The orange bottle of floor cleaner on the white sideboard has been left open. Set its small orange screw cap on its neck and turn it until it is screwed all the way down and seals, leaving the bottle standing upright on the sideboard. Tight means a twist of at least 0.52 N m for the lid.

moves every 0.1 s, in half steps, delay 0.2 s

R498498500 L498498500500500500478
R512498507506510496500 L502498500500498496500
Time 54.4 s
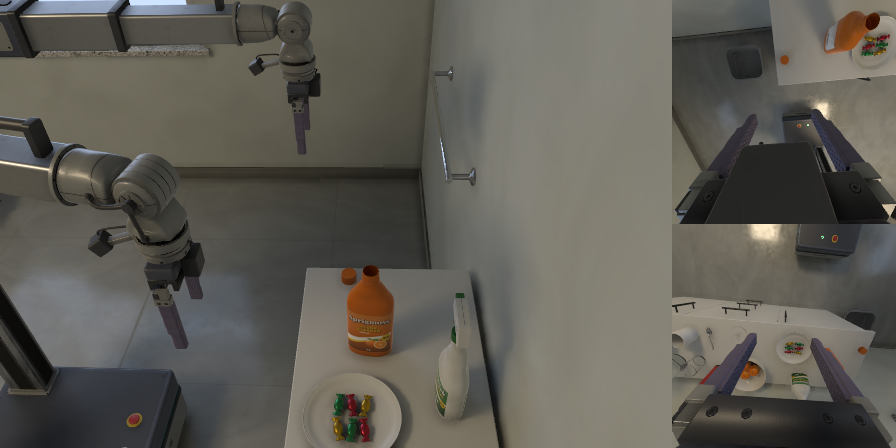C542 R440663383500600500507500600080e416600391 L479663500500600500493500400080e454600502

R533496518517524491500 L510498499503496490500
R558492530529540488500 L518496499505492484500
R580484539541552488500 L526494498507488480500
R594472542553562489500 L530492498507486476500
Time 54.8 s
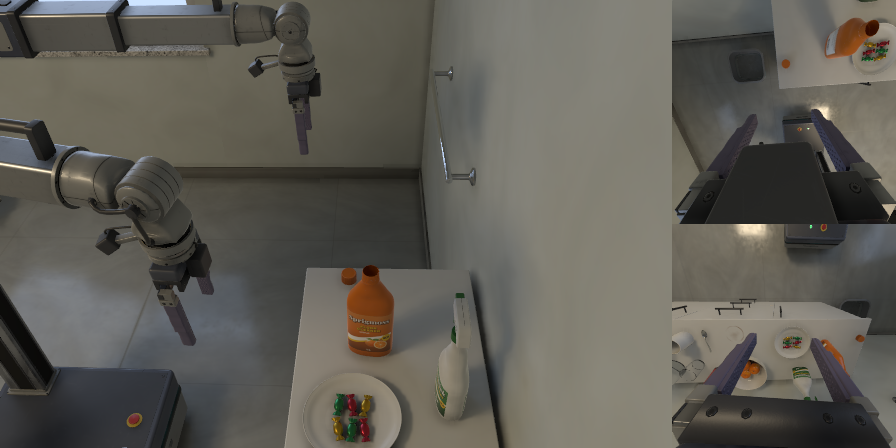C542 R447663387506599511523488597080e419600388 L482663500506600502496502400071e453600501

R600458542558566493500 L532488498508486472500
R598446540562564500500 L530484498506486472500
R598434538566562504500 L528480498506486472500
R594422532570560508500 L530478498506486470500
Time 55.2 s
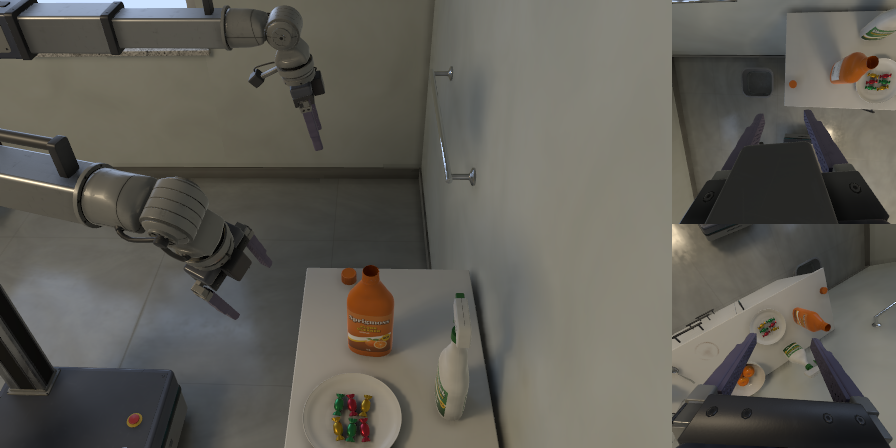C542 R468655396522587543560453565080e430600377 L489661499524597508508507401058e449600497

R589414525573554514500 L528474496506486470500
R583404515575546518500 L526472496504486472500
R580396507577542523500 L526470496502486472500
R574388498581536527500 L526466496502488470500
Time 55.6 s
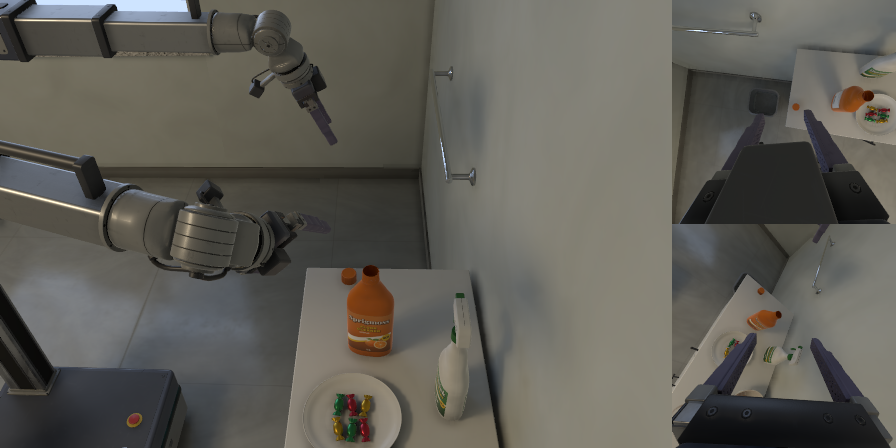C542 R487638401538561570581442506080e441600366 L495657498542590515520508402058e444600493

R571382490582530531500 L524462495502488470500
R561384480578522531500 L518462495502488472500
R550390475572516528500 L516464495502490474500
R537406476561508524500 L512468497501492478500
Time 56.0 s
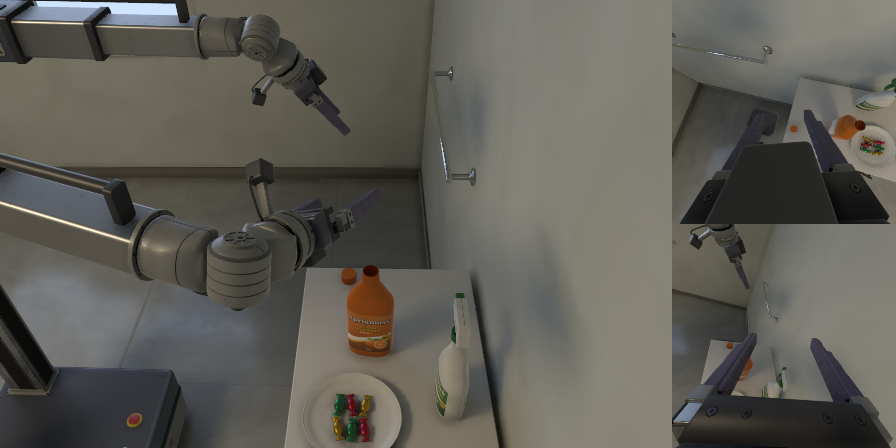C542 R503616398546524585587472461080e451600356 L500650497558579521530504405058e439600489

R525428479545504517500 L508474496501494484500
R513454487527502510500 L504484498501496490500
R502476494
R498490500504500500500 L498496502
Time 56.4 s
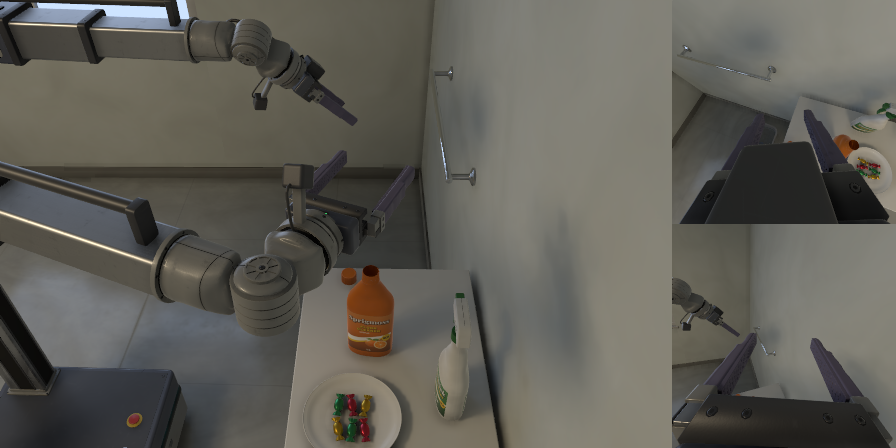C542 R510601394548501588588499452080e457600350 L503645496566571525535500406058e437600486

hold
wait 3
R496496506 L496496504
hold
hold
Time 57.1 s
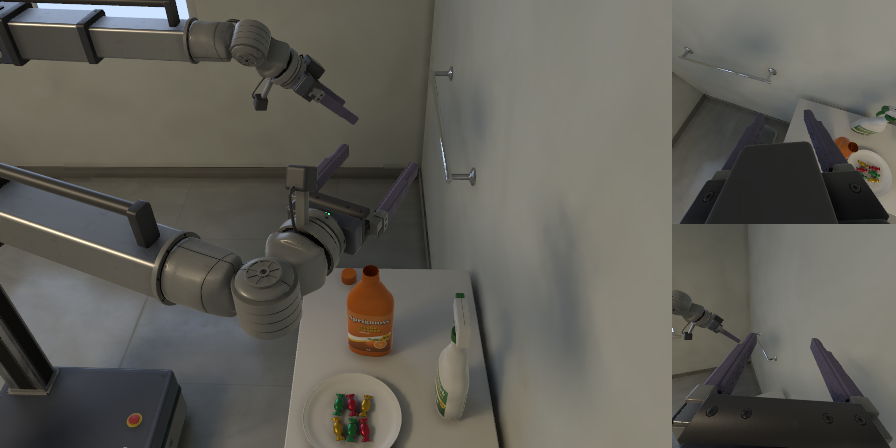C542 R510601393548500588588500452080e456600350 L503645496566571525535500406058e437600486

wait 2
R496500502 L498500502
R496506502e498508500 L498506502e498508502
R498512502e500518500 L498514502e498518500
R498520500e500524500 L496520500e498524500
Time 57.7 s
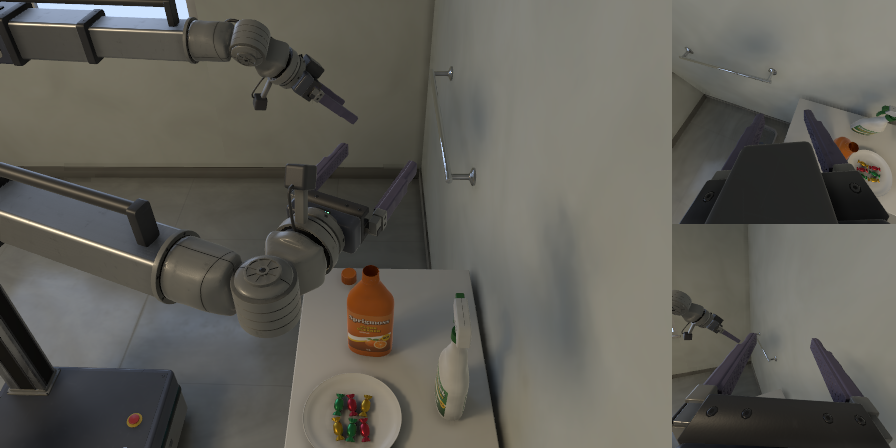C542 R509601394548500588588500452080e456601350 L503645497566571525535500406058e437601486

R498526500e500528500 L498526500e498528500
R498534502e498536500 L498532502e498536500
R498538502e500540500 L498538502e500540502
R498544502e498542500 L498544502e502542502
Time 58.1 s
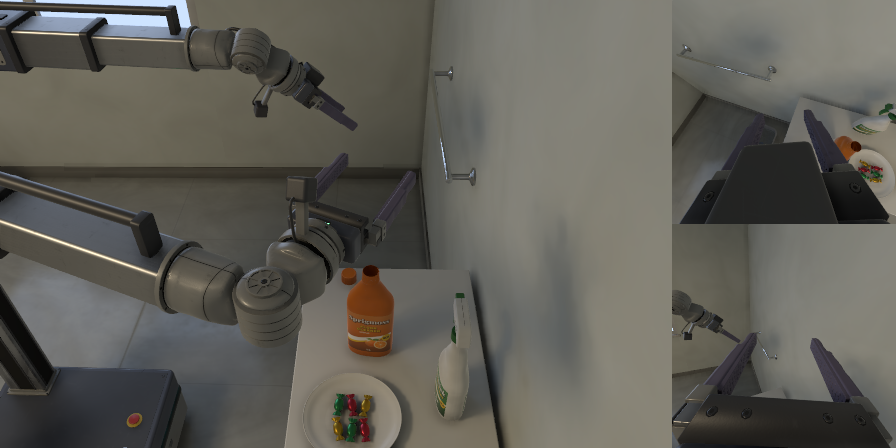C542 R509606394548500588588500452080e456607350 L503650497566571525535500406058e436607486

R496550502e498544500 L498550502e504544502
R496554502e498546500 L498554502e506546502
R498550502e500544500 L498550500e502544502
R498546502e500544500 L498548500500500496500e500544500
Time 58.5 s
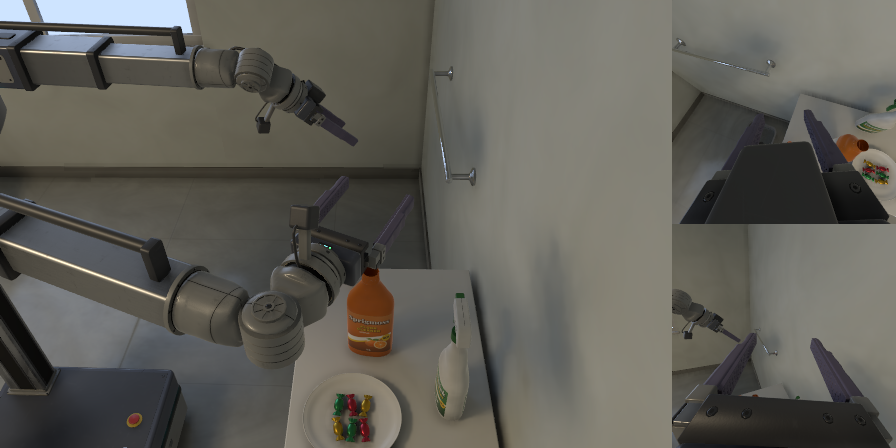C542 R509616394548501588588500452080e456617350 L503660497566571525535500406058e437617486

R498548502e500544500 L498550500e500544500
R498548502e500544500 L498550502e502544502
R498548502e500544500 L498550502e502544502
R498546502e500544500 L498548502e500544500
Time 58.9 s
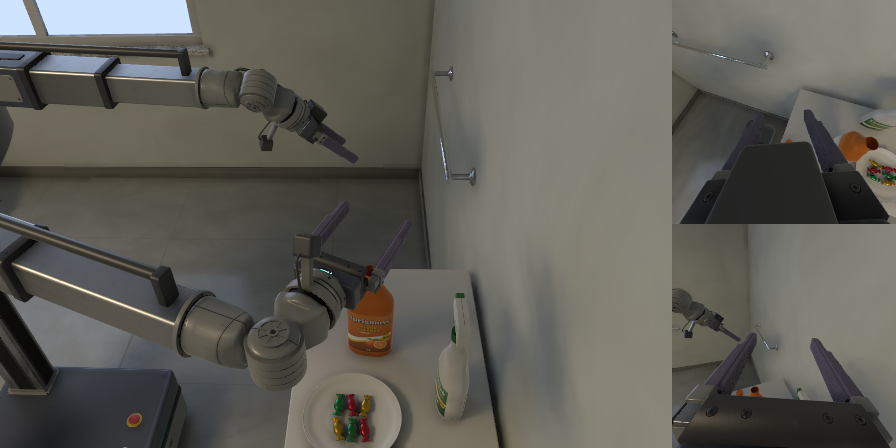C542 R509627394548501588588500452080e456627350 L503671496565572524535500406058e437627486

R498546502e500546500 L496548502e500546500
R498546500e500544500 L498548502e500544500
R498548500e498544500 L498550500e502544500
R496548500e498546500 L498550500e502546500
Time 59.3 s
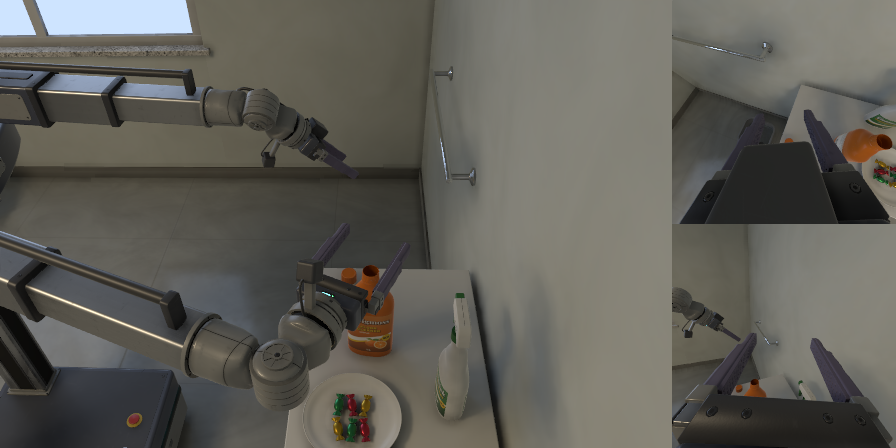C542 R509637394548501588588500452080e456637350 L503681497565572524535500406058e437637487

R498548502e498544500 L498550502e502544500
R498544502e500544502 L498546502e500544500
R498546502e500546502 L498548502e500546500
R498548502e498546500 L498550500e502546500
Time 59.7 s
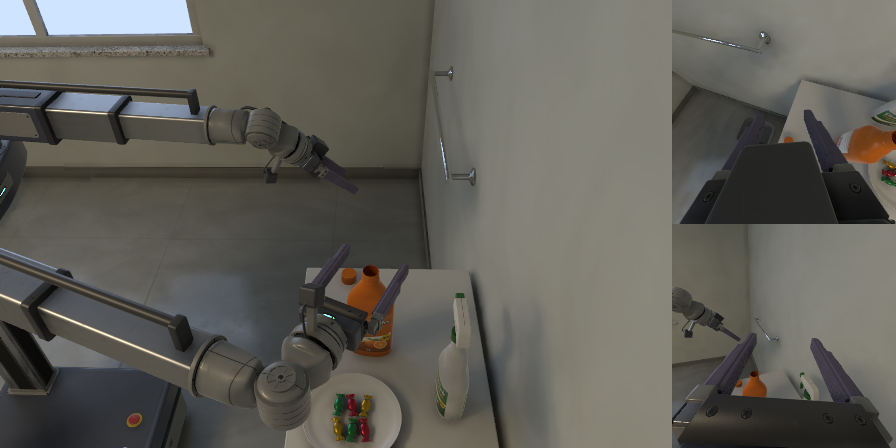C542 R509647394548501588588500452080e456647350 L503691497565572524535500406058e437647487

R498550502e498546500 L498552500e502546500
R498548502e498546500 L498550502e502546500
R498548502e498546500 L498550502e502546500
R498548502e498546500 L498550502e502546500
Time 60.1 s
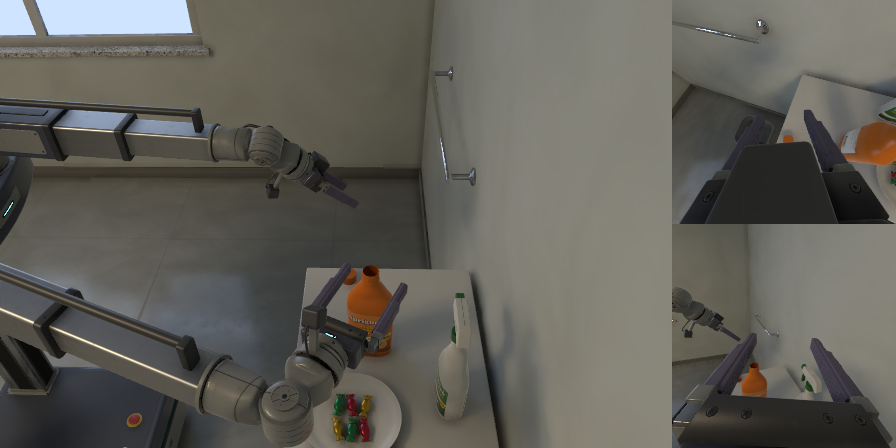C542 R509657394548502588588500452080e456657350 L503701497565572524535500406058e437657486

R498546502e498544500 L498550500e502544500
R498546500e498544500 L498550502e502544500
R498546500e498544500 L498548502e500544500
R498544500e498544500 L498546502e500544500
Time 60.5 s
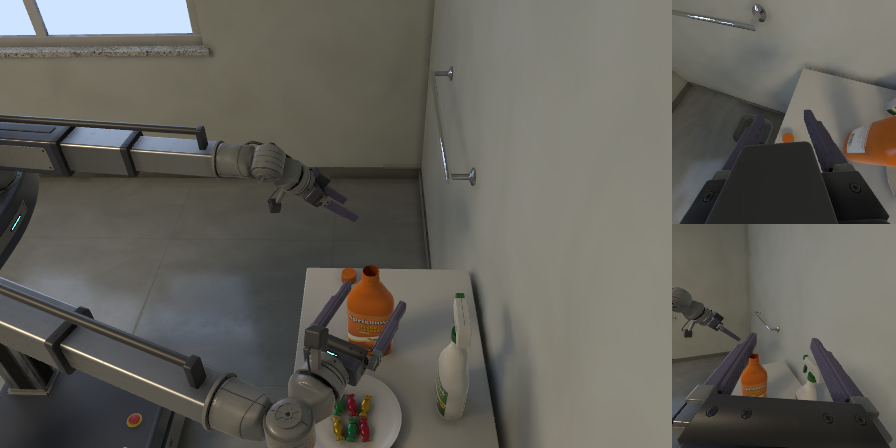C542 R509667394548501588588500452080e456667350 L503711497565572524535500406058e437667487

R496546502e498544502 L498548500e500544500
R498548502e498544502 L498548500e502544500
R498548502e500546500 L498550500e502546500
R498548502e500546500 L498550502e502546500
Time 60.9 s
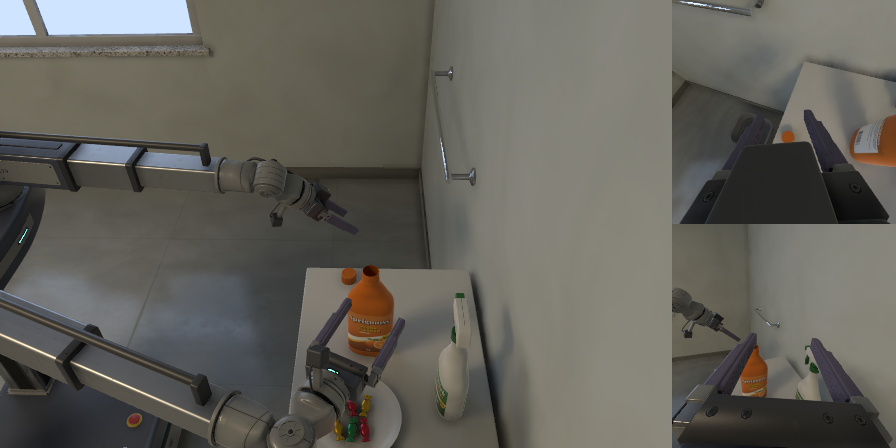C542 R509677394548501588588500452080e456677350 L503721497565572524535500406058e437677486

R498546502e498544500 L498550502e502544500
R498544502e500544500 L498546502e502544500
R498546500e500544500 L498548500e502544500
R498546500e500544500 L498548500e502544500
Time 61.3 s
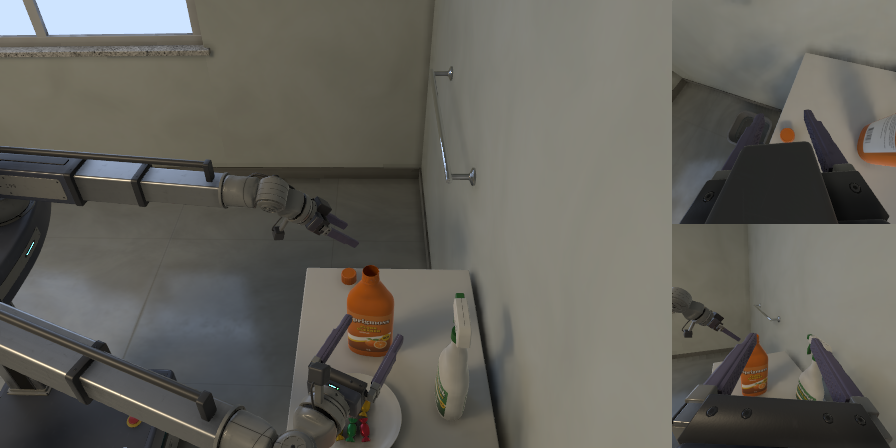C542 R509687394548501588588500452080e456687350 L503731497565572524535500406058e437687487

R498542500e500544500 L500544500e500544498
R498534502e500544500 L500536502e496544498
R498526502e500536500 L498528502e496536498
R498518502e500524500 L498520500e498524500
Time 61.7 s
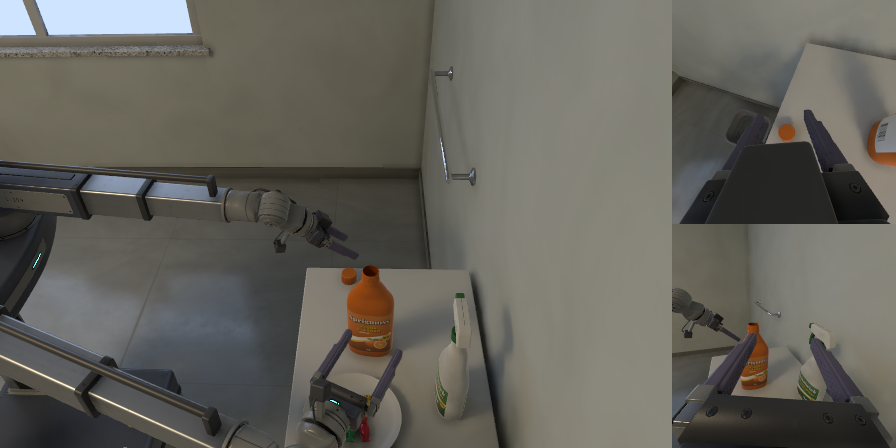C542 R509696394548500588588500452080e456697350 L503740497566571524535500406058e437697486

R498510502e500514500 L498510500e500514500
R498504502e500506500 L498504500e500506500
hold
hold
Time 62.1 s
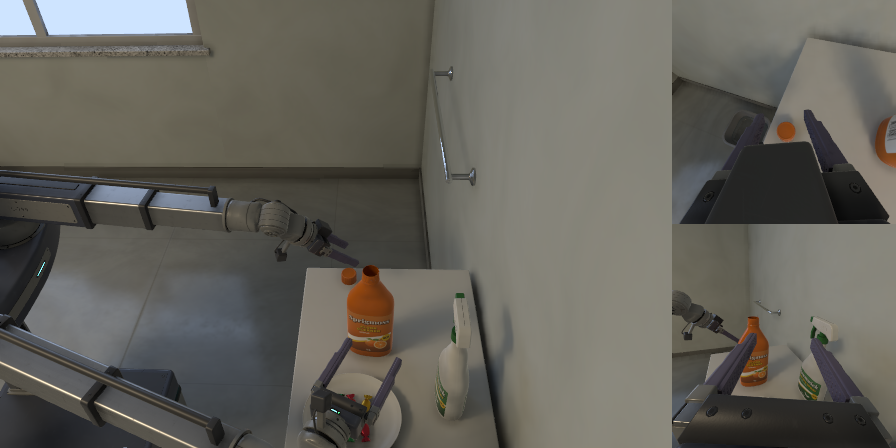C542 R509700394548500588588500452080e456700350 L503745497566571525535500406058e436700486

hold
R498502500 L498502502
R498516500e500518500 L498516502e500518500
R498532500e500534500 L500532502e502534500
R498542502e500542500 L500542502e502542500
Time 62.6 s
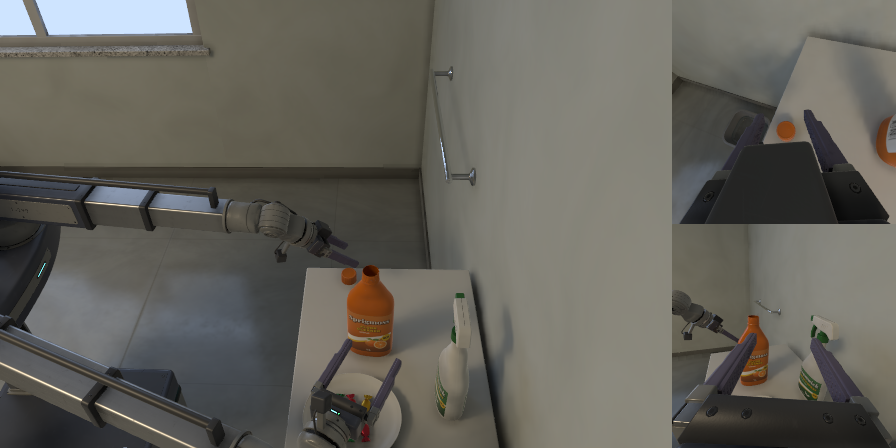C542 R509702394548500588588500452080e456702350 L502746497566571525535500406058e436702486

R498538502e500542500 L498540502e500542500
R498526502e500530500 L498528500e500530500
hold
hold
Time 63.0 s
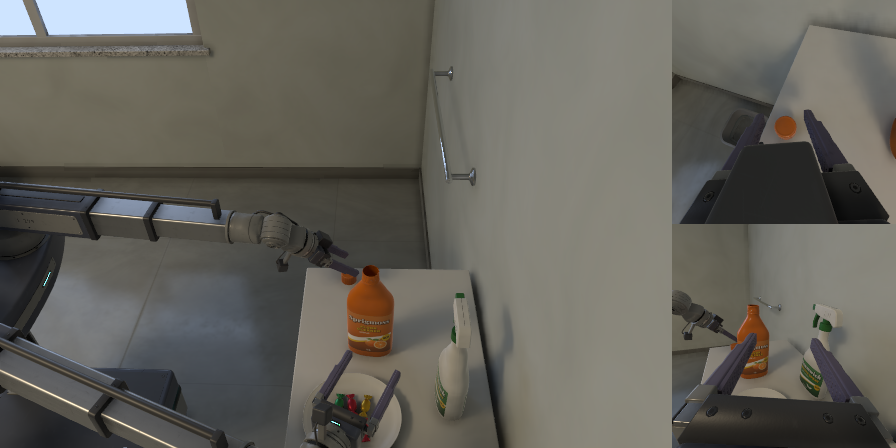C542 R509710394548500588588500452080e456710350 L503755497566571525535500406058e436710486

R498496500
hold
hold
R498500502 L498500502
R498510502e500514502 L498510502e500514500
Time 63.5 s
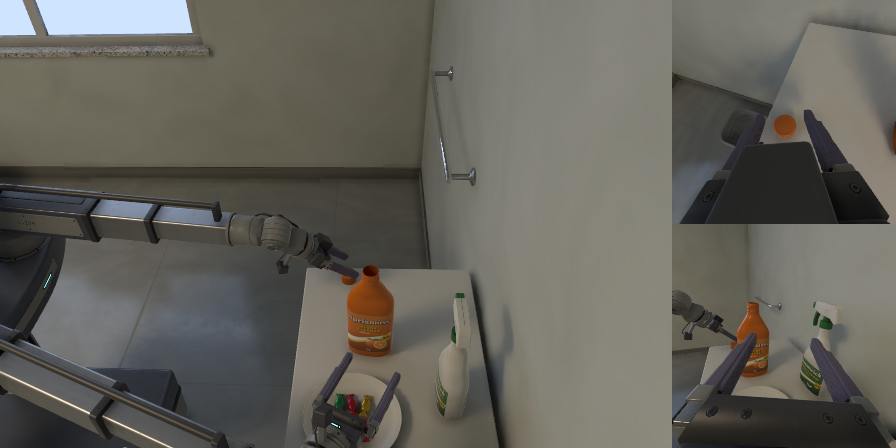C542 R509710394548500588588500452080e456710350 L503755497566571524535500406058e436710486

R500526502e500530502 L498526502e500530500
R500538502e500540500 L500538500e500540500
R498538502e500540500 L500538500e500540500
R498524500e498528500 L498526500e500528500
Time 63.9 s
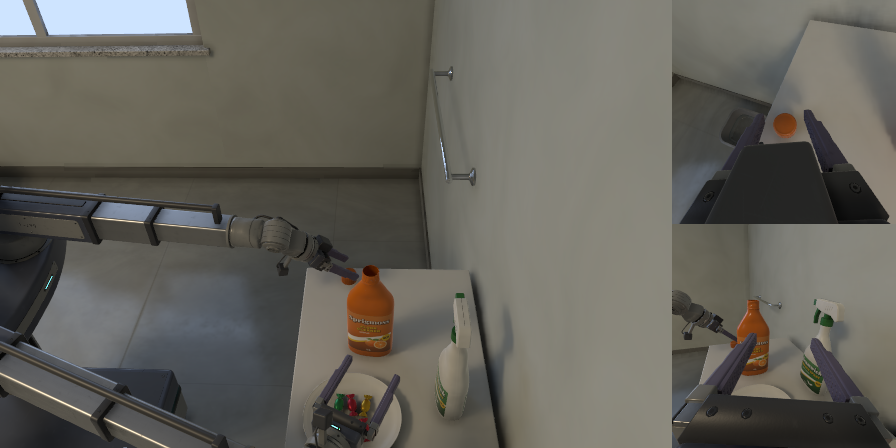C542 R509715394548500588588500452080e456715350 L502759497566571525535500406058e436715486

L498508502
hold
hold
hold
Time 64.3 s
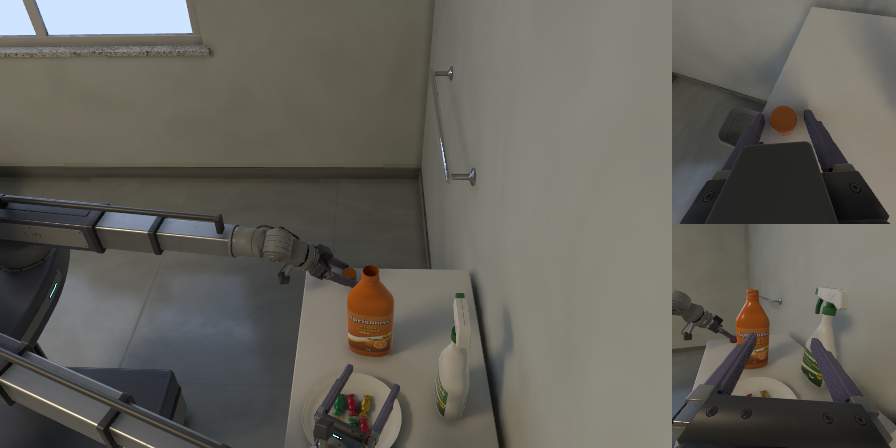C542 R509719394548500588588500452080e456719350 L503764497567571525535500406058e436719486

L496498500500500500488
L496498500500500500477
hold
L498496502
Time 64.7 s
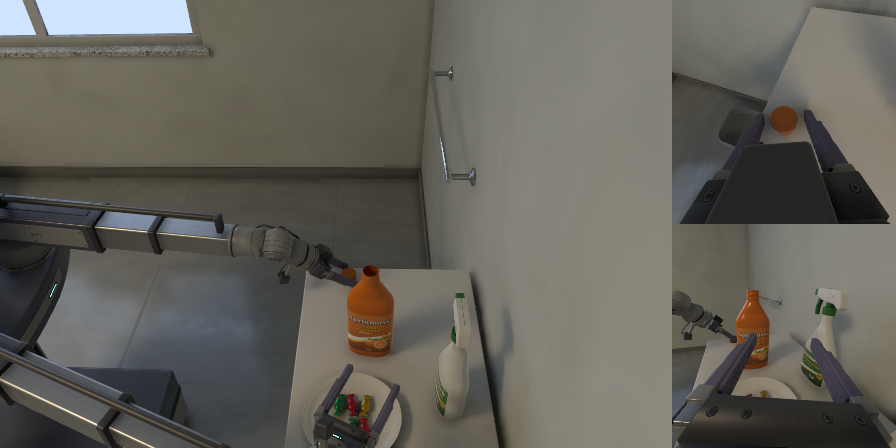C542 R509719394548500588588500452080e456719350 L502763497566571525535500406056e436719486

hold
hold
L500498500500500500493
hold
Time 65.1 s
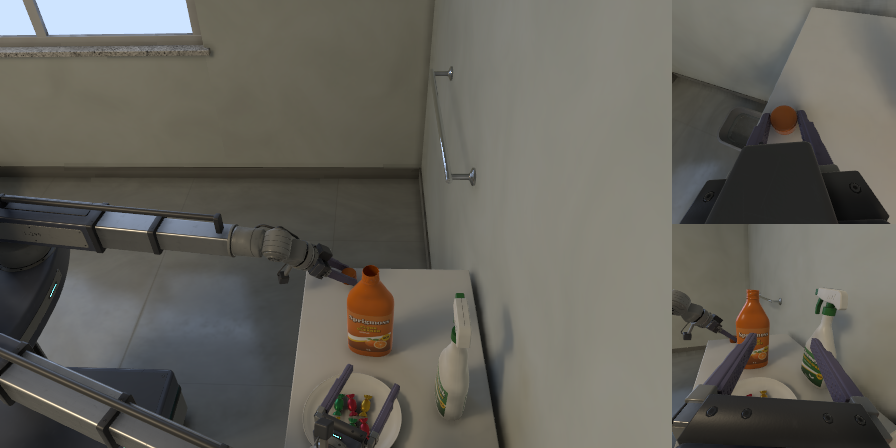C542 R509719394548500588588500452080e456719350 L502763497567570525535500406039e436719486

hold
hold
L498496502
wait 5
L500498500
hold
hold
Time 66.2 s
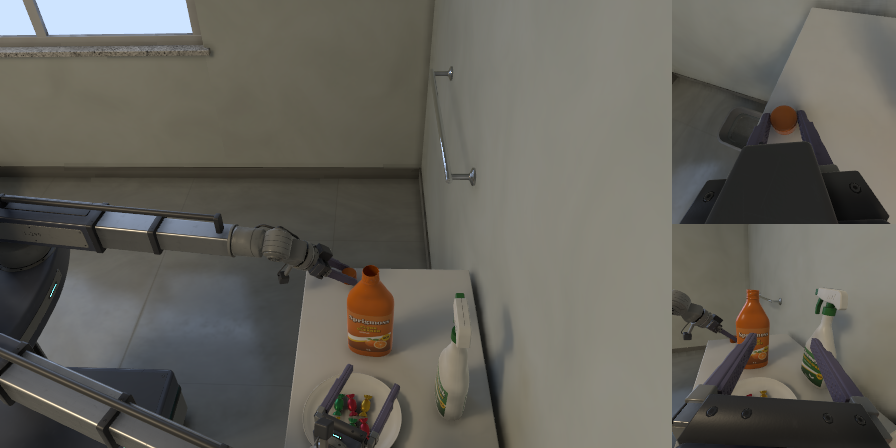C542 R509719394548500588588500452080e456719350 L502763497567570525535500406039e436719486

hold
R498494502 L498494500
R498488502 L498488500
R498480502e500482500 L498480500e500482500
R498470502e500472500 L498470502e500472500
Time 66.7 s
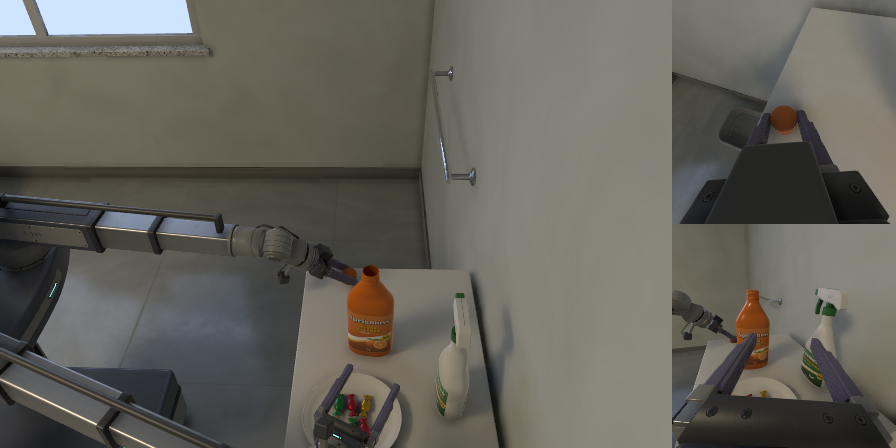C542 R509719394548500588588500452080e456718350 L502763497566571525535500406039e436718486

R498460502e500464500 L498460502e500464500
R498452500e500458500 L498452502e498458500
R498444500e500456500 L498444500e496456500
R498440500e500456500 L500440500e494456498
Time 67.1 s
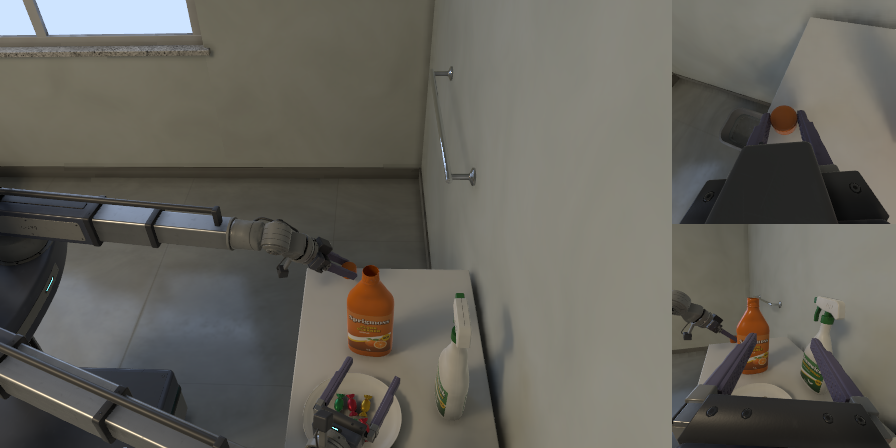C542 R509711394548500588588500452080e456711350 L502755497567570525535500406039e436711486

R498442502e500454500 L500442500e496454498
R498444502e500456500 L498444502e498456500
R498448502e500456500 L498446502e498456500
R498446502e500456500 L498444502e498456500
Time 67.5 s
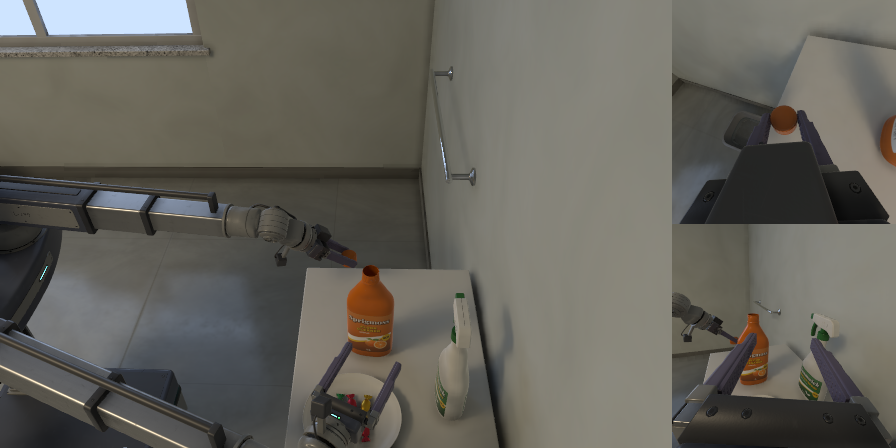C542 R509700394548498588588500452080e456701350 L502745497568569525535500406039e435701486

R498446502e500456500 L498444500e498456500
R498446500e500454500 L498446500e498454500
R498446500e500456500 L498446500e500456500
R498448500e500456500 L500446502e500456500
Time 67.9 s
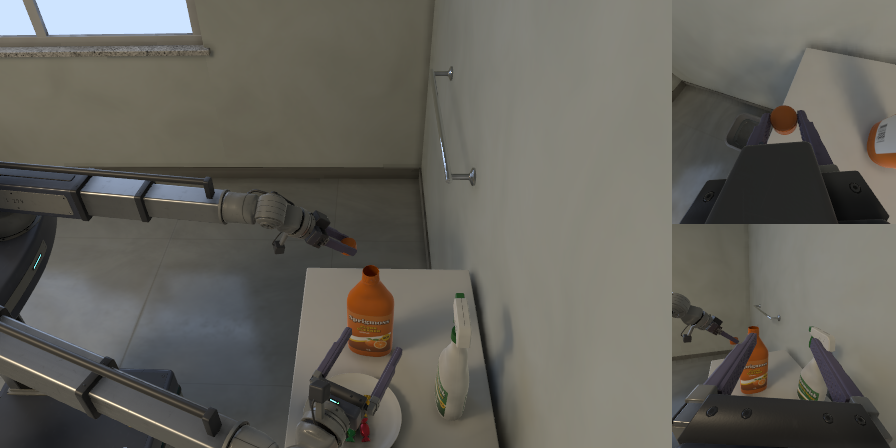C542 R509690394548498588588500452080e456691350 L502735496568569525535500406039e435691486

R498448502e500454500 L500446502e500454500
R498448502e500456500 L498446502e500456500
R498444502e500456500 L498444502e496456500
R498446502e500456500 L498446502e498456500
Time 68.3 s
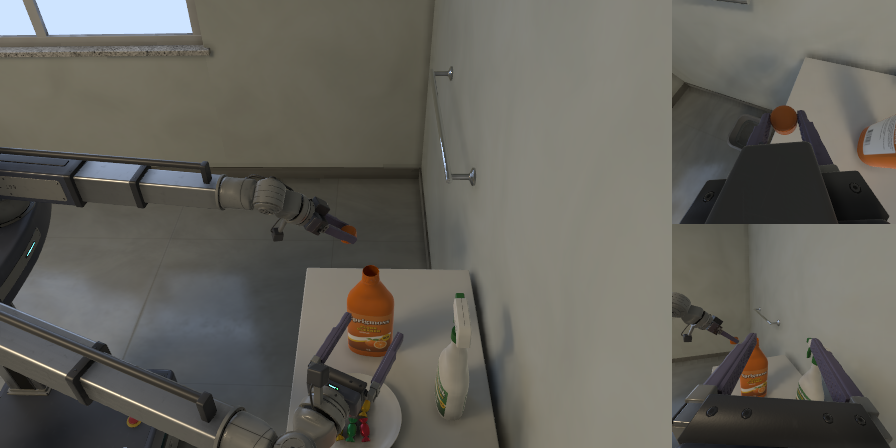C542 R509680394548498588588500452080e456681350 L502725497568569525535500406039e435681486

R498446502e500456500 L498446500e498456500
R498446502e500454500 L498444500e498454500
R498448500e500456500 L498446500e498456500
R498448500e500456500 L498446502e500456500
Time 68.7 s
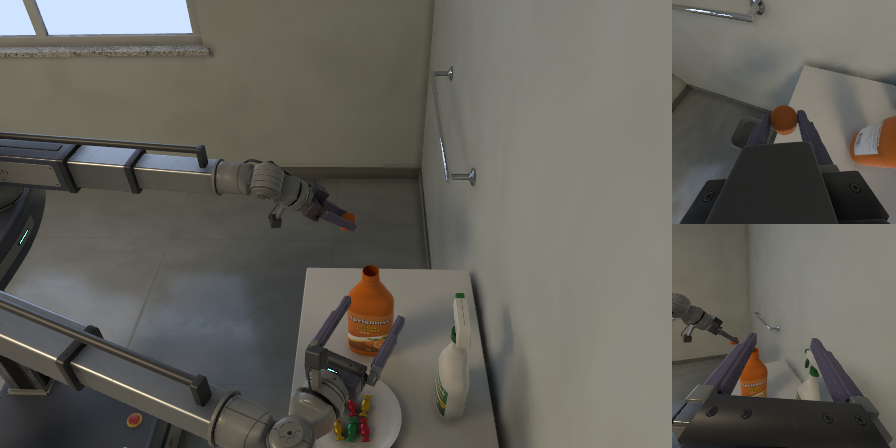C542 R509670394548498588588500452080e456671350 L502715496568569525535500406039e435671486

R498446500e500454500 L498446502e500454500
R498448502e500456500 L498446502e500456500
R498452502e500456500 L498450502e502456500
R498460502e500456500 L498458502e506456502
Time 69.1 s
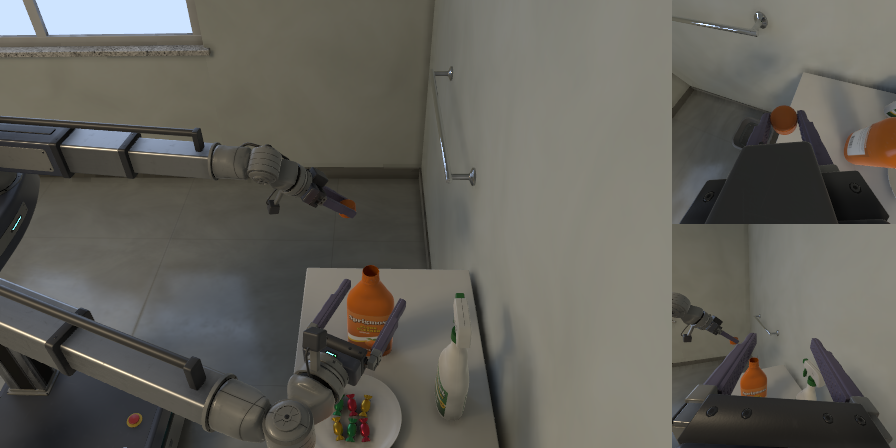C542 R509660394548498588588500452080e456661350 L502705497568569525535500406039e435661486

R498470502e500468500 L500470500e506468500
R498480502e500482500 L500480500e502482500
hold
hold
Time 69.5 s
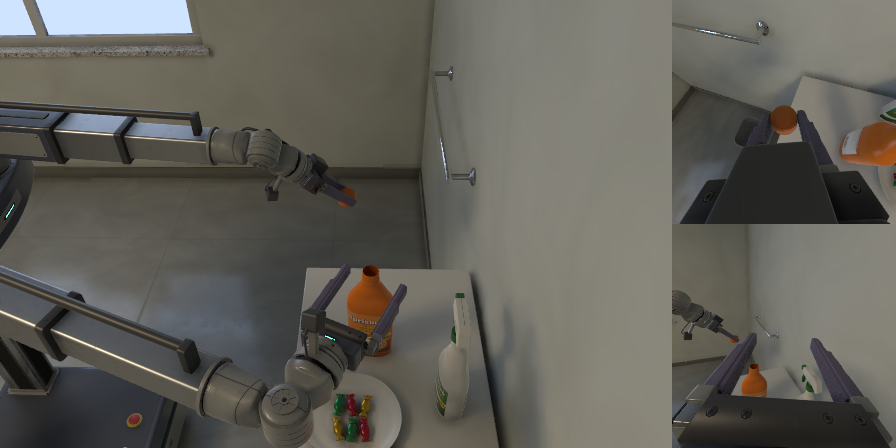C542 R509654394548500588588500452080e456654350 L503698497566571525535500406039e436654486

L498498498
L503498484500496500500
L508498466500490500500
L513498447500484500500
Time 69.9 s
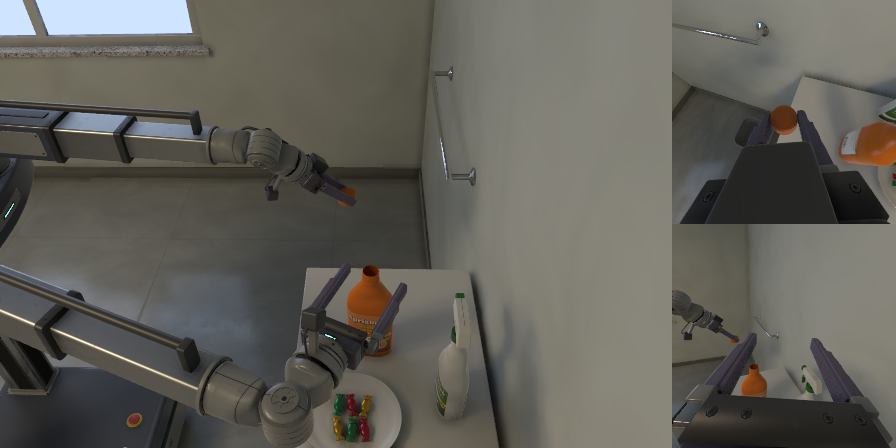C542 R509654394548500588588500452080e456654350 L503698495566571525535500406039e437654484

L516496433500480500500
L516496425500480500500
L517496417500478500500
L515496417500478500500
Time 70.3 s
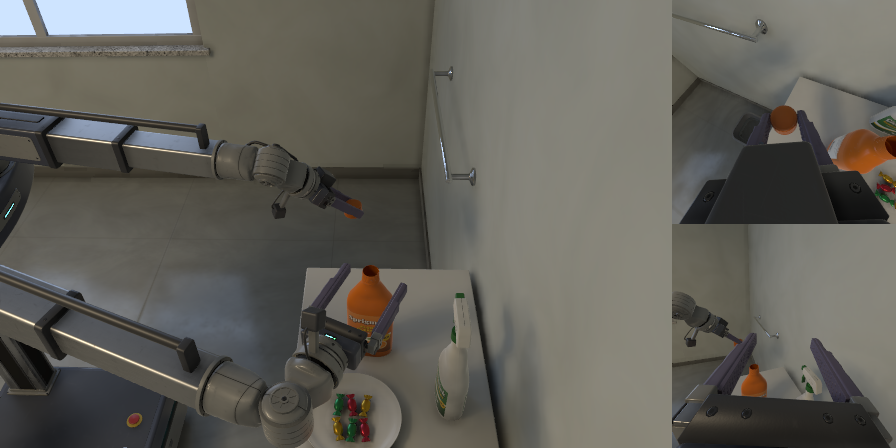C542 R509654394548500588588500452080e456654350 L506698481562571534548500412039e443654468

L513498415500478500500
L513498415498478500500
L513496417500478500500
L511496422500480500500
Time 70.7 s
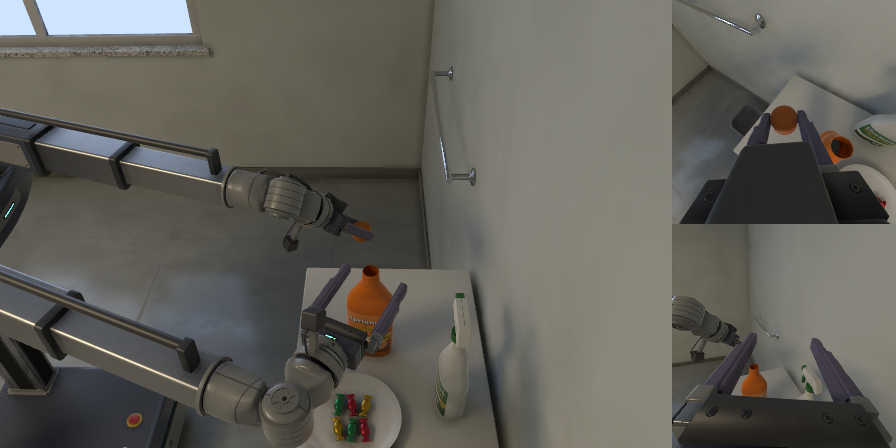C542 R509654394548500588588500452080e456654350 L510698463556571543561500421039e452654446

L508496428500482500500
L505498444498486500500
L502498460500490500500
L499496482
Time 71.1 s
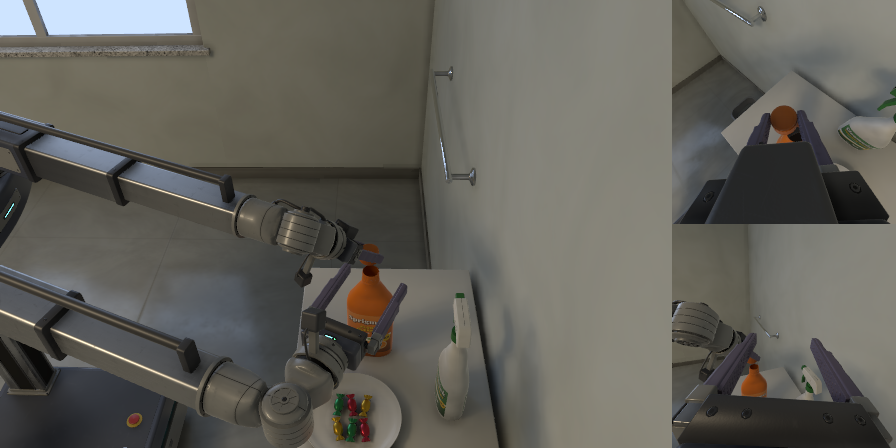C542 R509654394548500588588500452080e456654350 L512698448550571551571500430039e459654428

L498496496500498500500
hold
hold
hold
hold
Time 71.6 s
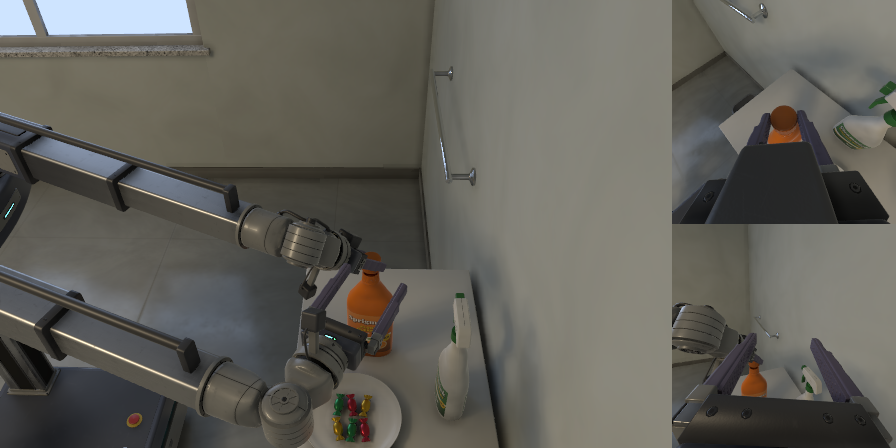C542 R509654394548500588588500452080e456654350 L512698445548571552573500432039e460654425

L498496504
hold
R498496502
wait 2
R498502502 L498502502
R498514502e500518500 L498514502e500518500
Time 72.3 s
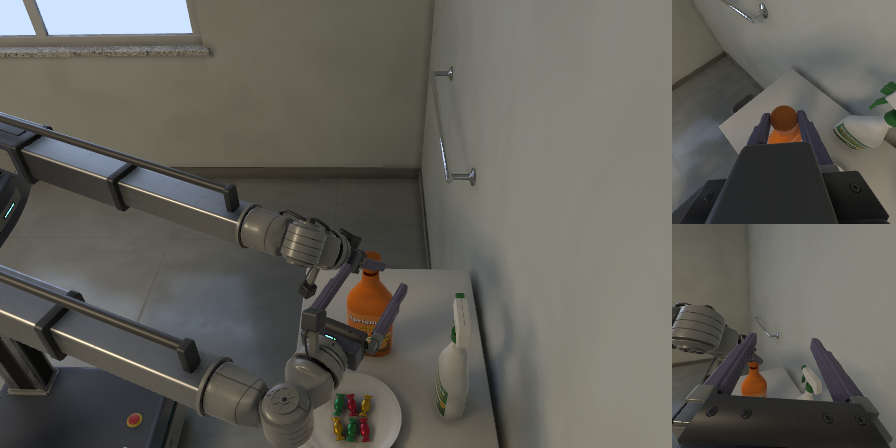C542 R509654394548500588588500452080e456654350 L512698445548571552573500432039e460654425

R498530502e500532500 L498530502e500532500
R498536502e498540500 L498538502e500540500
R498532502e498536500 L498534502e500536500
R498516502e498520500 L498518502e500520500
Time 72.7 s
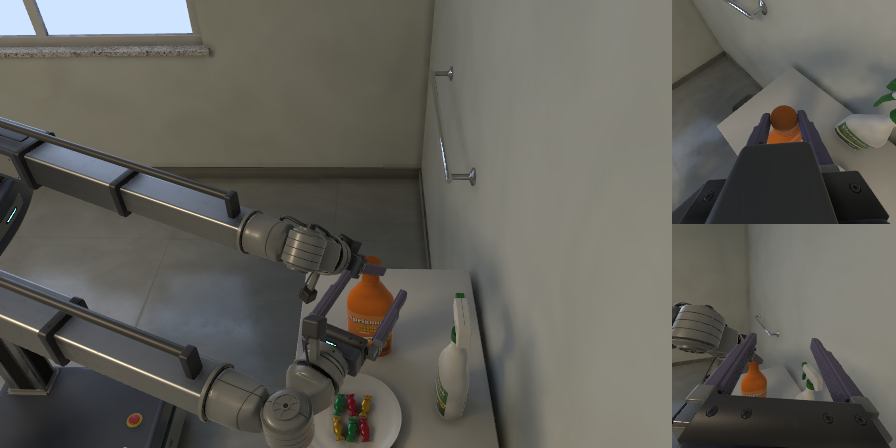C542 R509660394548500588588500452080e456660350 L512704445548570552573500432039e460660425

L498512502496500502504
hold
hold
hold
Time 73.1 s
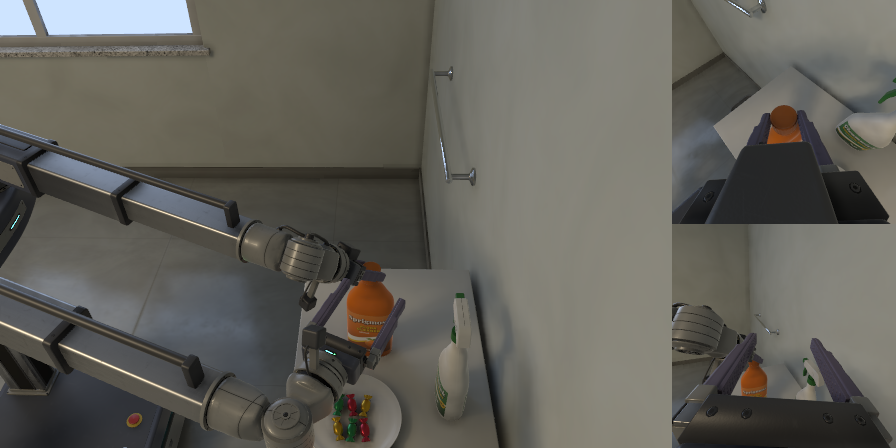C542 R509662394548499588588500452080e456662350 L512706445550569552573499431039e459662425

hold
hold
L500504502498510504500
L500504502498524504500
